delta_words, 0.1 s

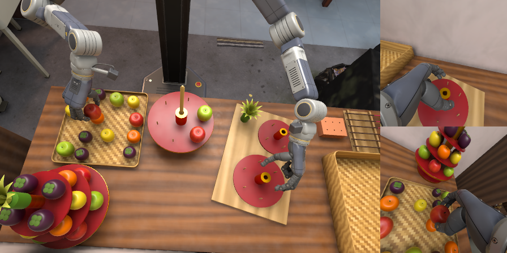R -306 673 322, 0 100 -1, -49 -1 -87, 45, tips 15 16 124, 24 77 126, 6 76 125, -9 41 57, -21 41 52. L 311 686 107, -57 77 -29, -46 0 89, 70, tips 15 -4 125, 24 -89 126, 7 -89 125, -10 -41 66, -22 -39 60. Base. Camera 809, 5 93 37, 100 -6 0

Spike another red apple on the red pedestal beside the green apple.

R right 49 up 8 away 18 ccw 7 close 15t502527494i498486498m500485496r499501499l500500500 L right 0 close 1t500501500i500500500m500500500r500500500l500500500
